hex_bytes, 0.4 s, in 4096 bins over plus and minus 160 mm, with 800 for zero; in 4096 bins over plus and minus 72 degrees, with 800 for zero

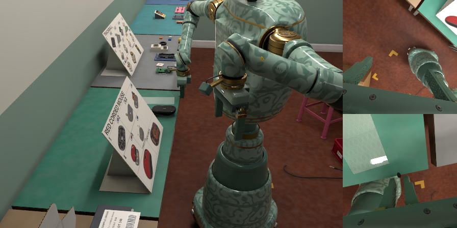R 52 891 1604, 0 100 1, 11 -1 99, 16. L 152 526 781, 0 100 0, -31 0 95, 110. Base. Camera 903, 0 53 85, 100 1 0

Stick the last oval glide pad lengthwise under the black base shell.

831806815800800800DAB800800800800800800000800800800
